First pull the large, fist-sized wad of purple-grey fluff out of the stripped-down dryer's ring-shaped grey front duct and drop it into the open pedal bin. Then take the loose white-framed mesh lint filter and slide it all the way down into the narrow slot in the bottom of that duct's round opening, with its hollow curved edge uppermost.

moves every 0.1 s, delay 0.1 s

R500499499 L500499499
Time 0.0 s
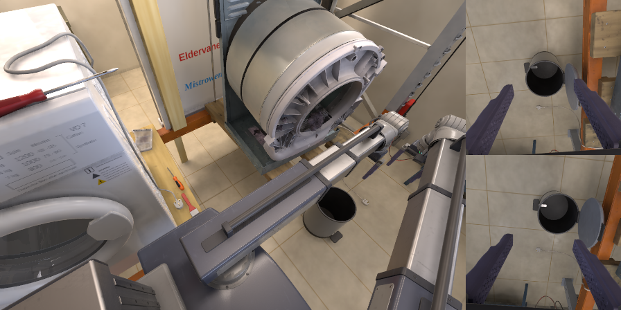C553 R662673359500600500444500583080e646610339 L619673363500600500444500583080e598610348

R499500499 L500501499
R499505500e500506500 L500505499e500506500
R499512500e500513500 L499512500e500513500
R500518500e500519500 L499518500e500519500
R500524499e500522500 L500524500e500522500
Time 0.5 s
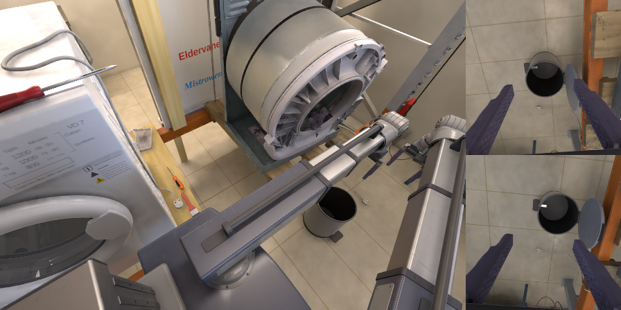C553 R661673359500600500444500583080e646611339 L619673363500600500444500583080e598611348

R500529499e500523500 L500529499e500523500
R500529499e500524500 L500529499e500524500
R500530500e500524500 L499530499e500524500
R500529500e500524500 L500529500e500524500
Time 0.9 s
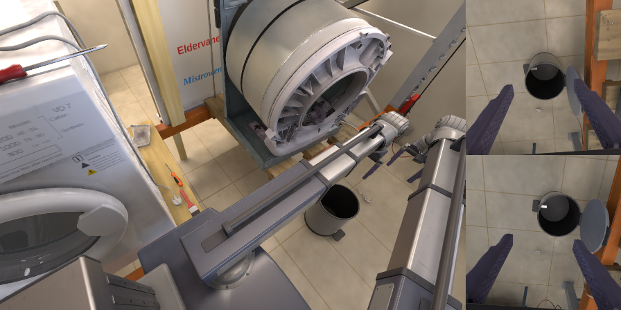C553 R662673359500600500444500583080e646610339 L619673362500600500444500583080e598610348

R499530500e500524500 L500530500e500524500
R499528499e499523500 L500529499e500523500
R499529499e500523500 L499529499e499523500
R500529499e500524500 L499529499e500524500
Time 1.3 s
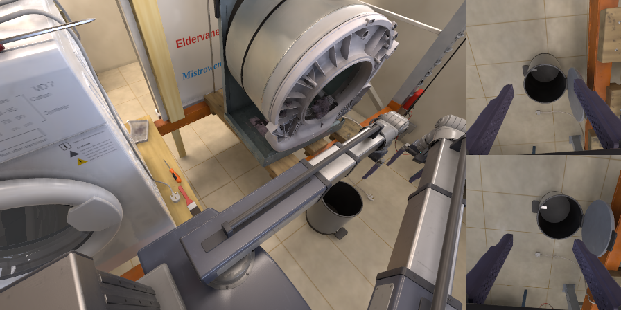C553 R661673359500600500444500583080e646611339 L619673362500600500444500583080e598611348

R500529500e500523500 L500529500e500523500
R500529500e500524500 L500529500e500524500
R500528500e500523500 L500528499e500523500
R499527499e500523500 L499527499e500523500
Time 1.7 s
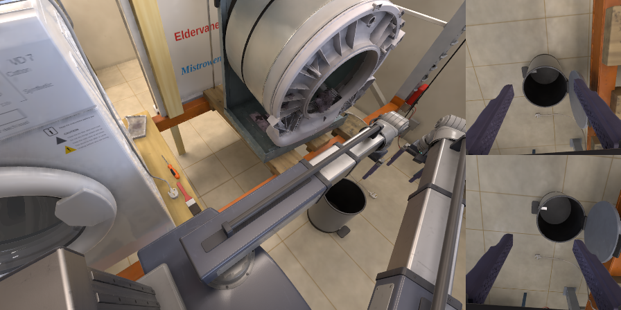C553 R662673359500600500444500583080e646611339 L619673363500600500444500583080e598611348

R499522499e500523499 L500522499e500523500
R499516499e500517500 L500516500e500517500
R500507500
hold
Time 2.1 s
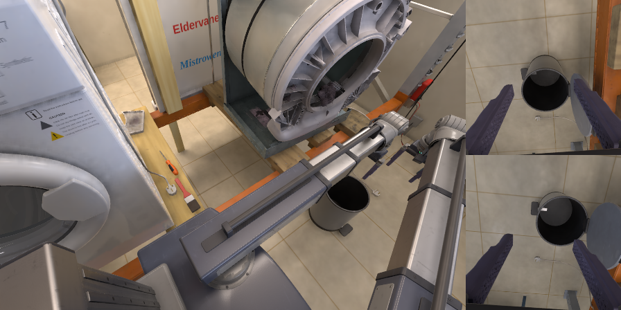C553 R661673359500600500444500583080e646610339 L619673362500600500444500583080e598610348

hold
hold
hold
R496499493 L498499503501502501500
R491499485 L496499508502505503500
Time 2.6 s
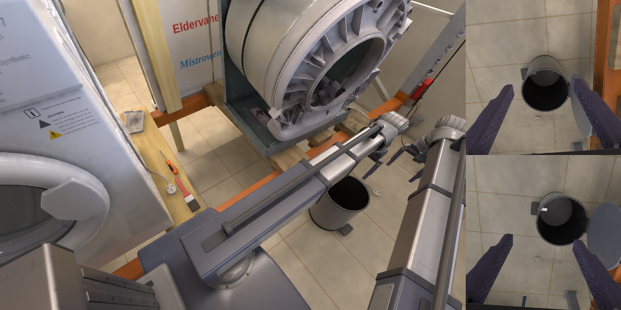C553 R662673359500600500444500583080e646610339 L619673363500600500444500583080e598610349

R483499473 L494499515503509506500
R477499463500501500500 L493498521504512509500
R472499456 L492496525504515511500
R470498453500501500500 L492495527505516511500
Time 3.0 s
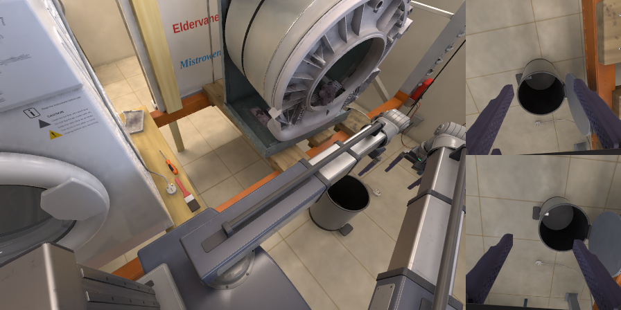C553 R656673349500600500445500583080e640610330 L617673368492600504454493589080e601610351

R470499453500501500500 L492494527505516511500
R469499452 L492493527505516512500
R469499453500501500500 L493492527504515512500
R468499453500501500500 L494491528504515512500
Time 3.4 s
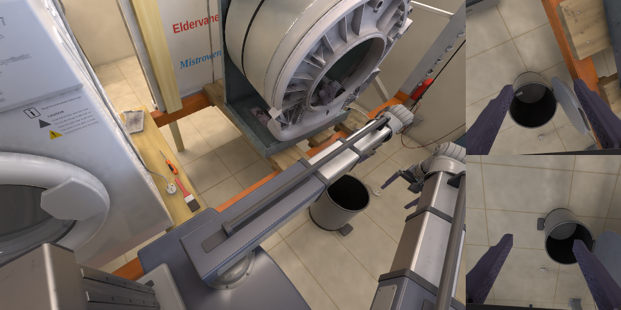C553 R643673331500600500446500584080e627610311 L614671379479597514477482596080e606610357

R468499454 L495489527504516512500
R468499454500501501500 L496488527504516512500
R467499455 L496488527504515512500
R467499454499502500500 L497487527504515512500
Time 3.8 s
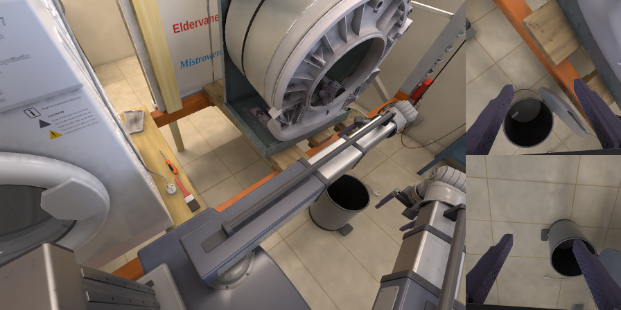C553 R629673309500600501447499585080e610610288 L612667392466590526506474596080e613610362

R468499456 L497486527504516512500
R471499460 L498485526504516512500
R478499470 L499484526504515512500
R485499480 L500484526504515512500
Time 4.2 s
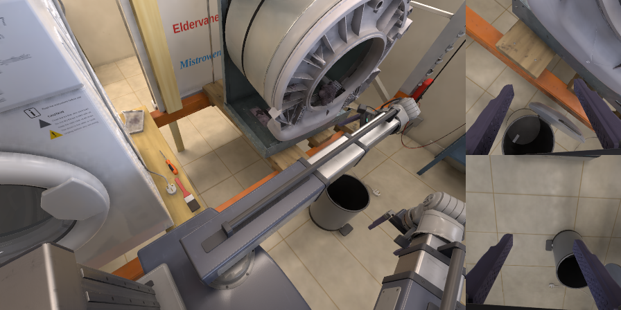C553 R617673294500600500448500586080e600610275 L611662402459583537528473592080e616610364

R493499491 L500483527504515513500
L500482526504515513500
L501482526504515513500
L501482525504515513500
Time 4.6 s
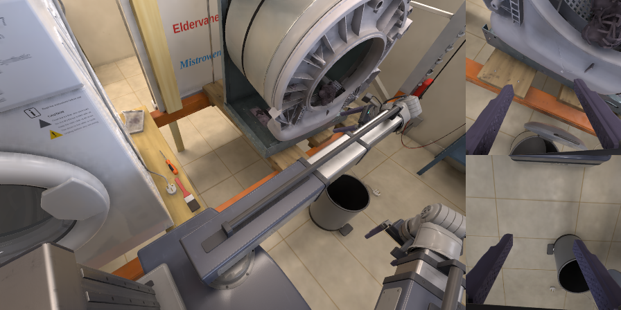C553 R613673289500600500448500586080e597610270 L611655414454572552554476580080e619610367

L501481525504515513500
L502481525504515513500
L503481525503515513500
L504481524503514514500
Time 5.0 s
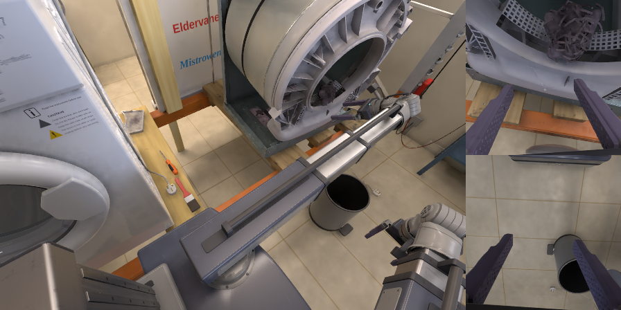C553 R613673289500600500448500586080e597610270 L612648425454560565574485566080e620610370

L504481522503513513500
L504482520504513512500
L503485515503510509500
L503489510502507507500
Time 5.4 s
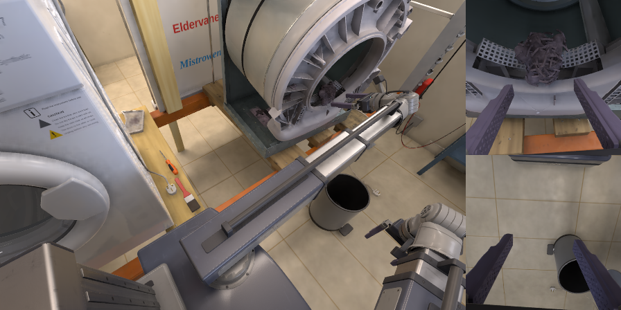C553 R613673289500600500448500586080e597610270 L613642433457551574585495553080e620610371

L502494505
hold
hold
hold
hold
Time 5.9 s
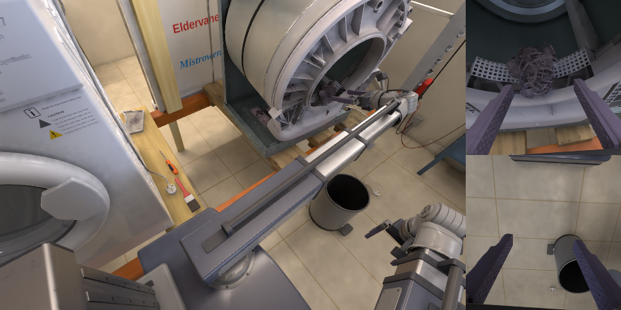C553 R613673289500600500448500586080e597610270 L614640435458547578588500547080e620610372

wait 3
L496500502
L492502506498500499500
L485506512497500498500
L481508517496500498500
L481510519495500497500
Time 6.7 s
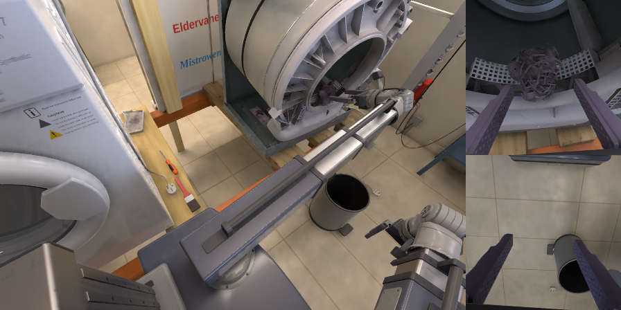C553 R613673289500600500448500586080e597610270 L610642439459550576588500547080e615610377

L484511518494500497500
L488510515495500497500
L491509513495500498500
L495507509496500498500
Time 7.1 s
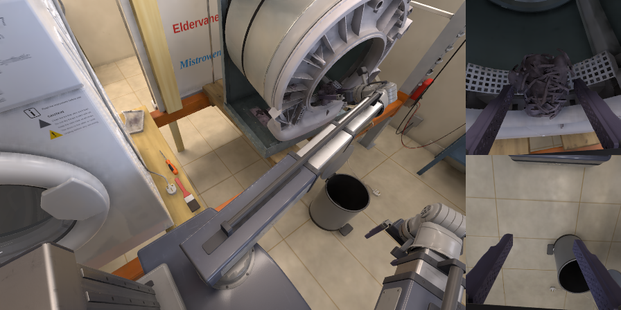C553 R613673289500600500448500586080e597610270 L604646446461557572588500547080e609610385

L497504506
L498501502499500499500
hold
L500499500
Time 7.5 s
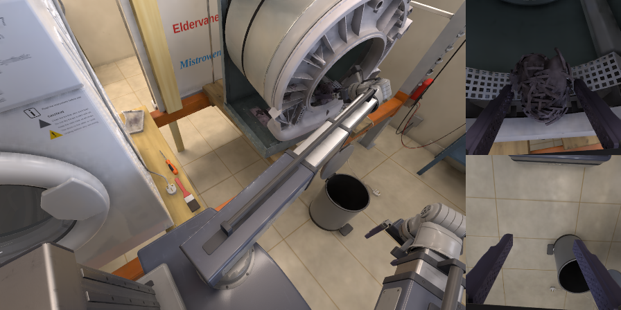C553 R613673289500600500448500586080e597610270 L602648448462560570588500547080e608610387

L501499500500501500492
hold
L500499499500500500500
hold
hold
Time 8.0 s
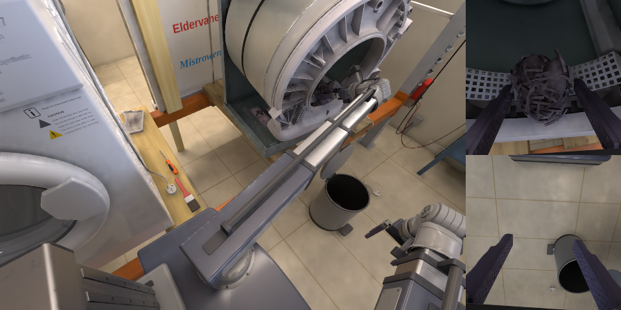C553 R613673289500600500448500586080e597610270 L603648448462560570588500547078e608610387

L500499500500500500492
hold
L500499500500500500492
hold
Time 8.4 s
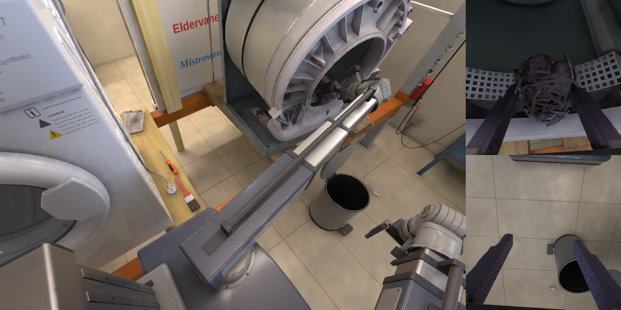C553 R613673289500600500448500586080e597610270 L603648448462560570588500547065e608610387

L500498499500500500492
hold
L500499500500500500492
hold
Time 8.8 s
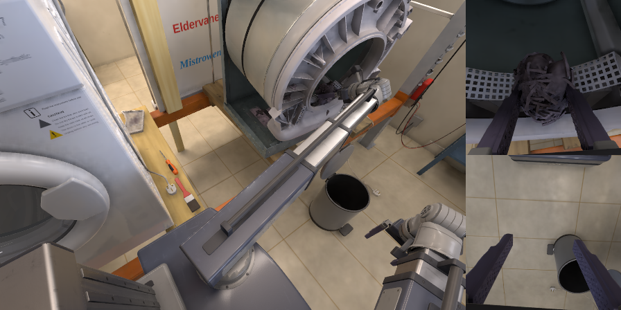C553 R613673289500600500448500586080e597610270 L603648448462560570588500547051e608610387

L499499500500500499492
hold
L500498499500500500492
hold
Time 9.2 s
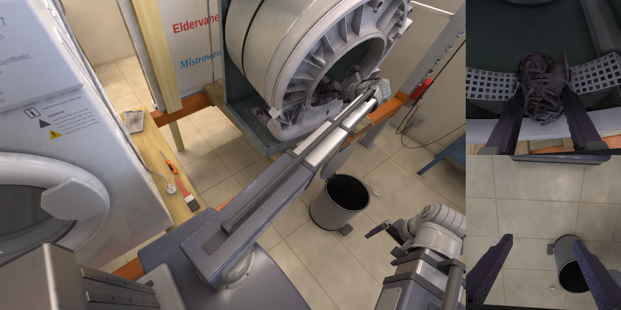C553 R613673289500600500448500586080e597610270 L602648448462560570588500547038e608610387

L500499500500500500492
hold
L500499499500500500492
hold
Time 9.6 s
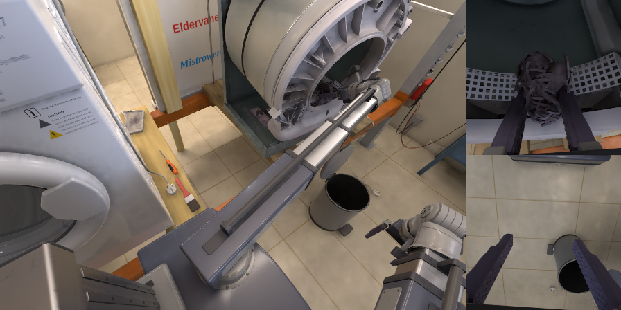C553 R613673289500600500448500586080e597610270 L603648448462560570588500547034e608610387

hold
L500499500500500500492
L500499500500500500492
hold
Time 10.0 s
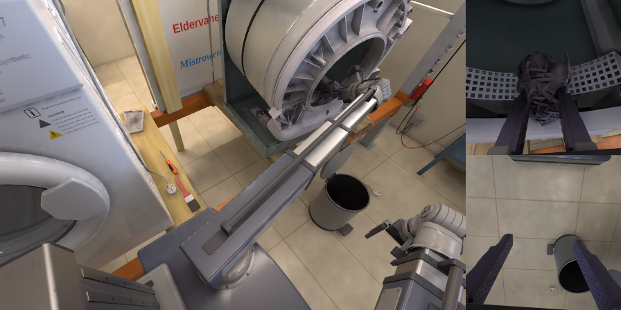C553 R613673289500600500448500586080e597610270 L603648448462560570588500547029e608610387

hold
L500499500500500500492
hold
hold
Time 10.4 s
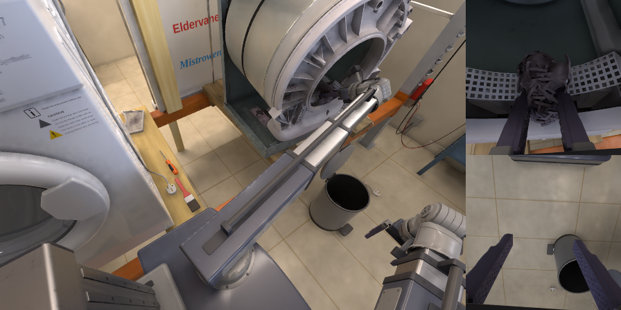C553 R613673289500600500448500586080e597610270 L603648448462560570588500547027e608610387

L500495499502500501500
L500490497505500502492
L502483494508500504500
L505475490511500506500
L510474482511500506500
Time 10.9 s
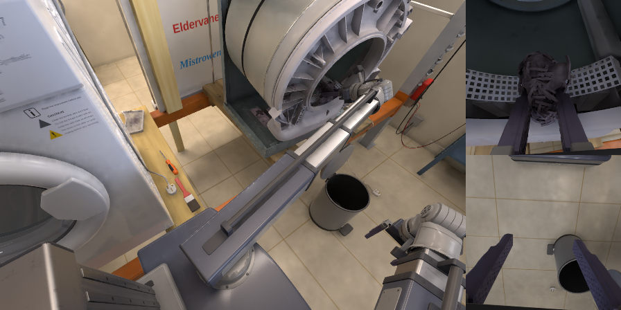C553 R613673289500600500448500586080e597610270 L603644447460553575588500547025e611610382

L515479471509500505492
L520488462505500502500
L523497458501499499500
L523507462498496495500
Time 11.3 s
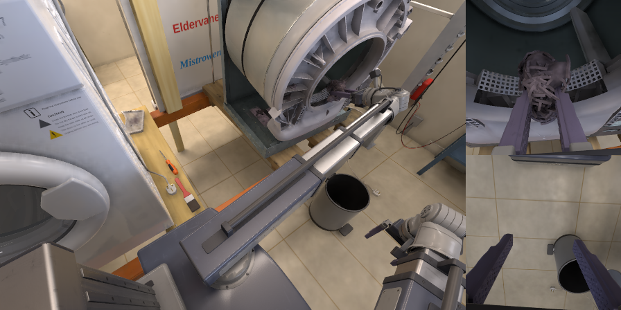C553 R613673289500600500448500586080e597610270 L610637435458543580588500547024e618610368

L522516469495494492500
L519522478492491489500
L519526482491490487500
L518527484491489486500
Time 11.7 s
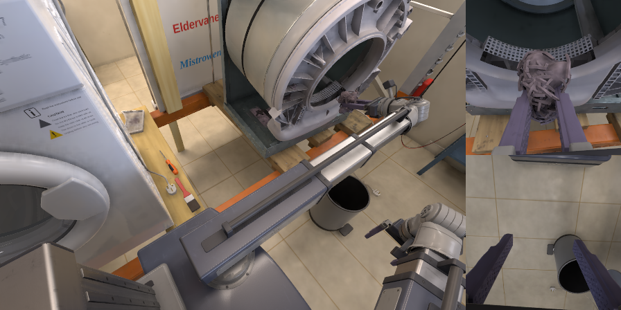C553 R613673289500600500448500586080e597610270 L618642424456551574584494554024e624610364

L519526484491489485500
L520526483490488486500
L521524483490488486500
L522523483490489486500
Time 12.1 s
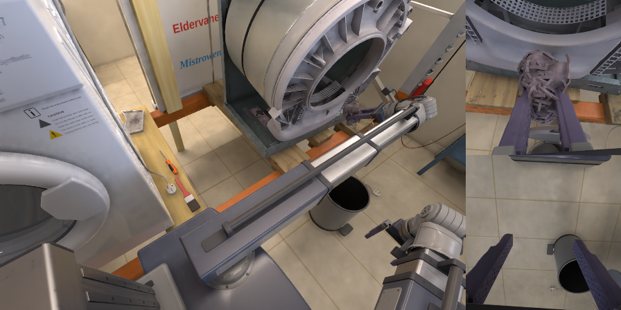C553 R613673289500600500448500586080e597610270 L627654416458571557570486570024e633610368

L522521482491489486500
L523520481490488486500
L524518482490488486500
L525517482490488486500
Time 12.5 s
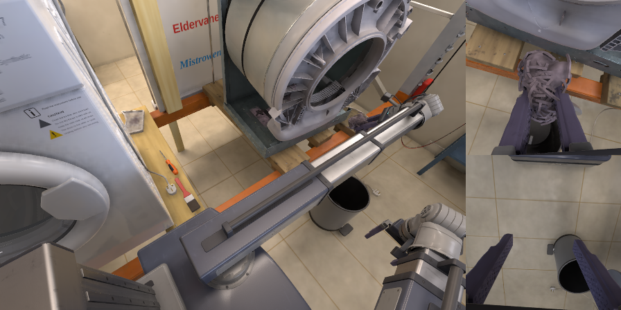C553 R613673289500600500448500586080e597610270 L636663409465585540555484582024e637610371

L525514481490488487500
L526513481490488487500
L526511481490489487500
L527509481491488486500
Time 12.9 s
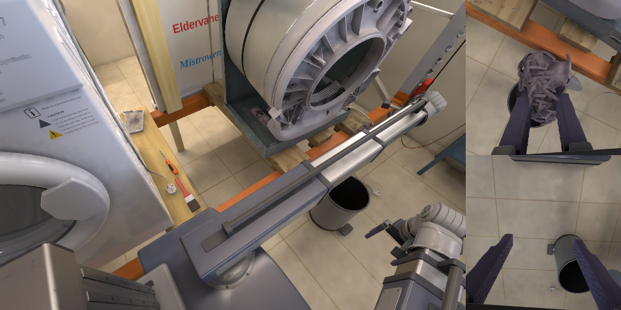C553 R613673289500600500448500586080e597610270 L645669402475593525539486591024e640610373

L528507481491488486500
L528505481490488487500
L526503482490489488500
L522501485492491490500
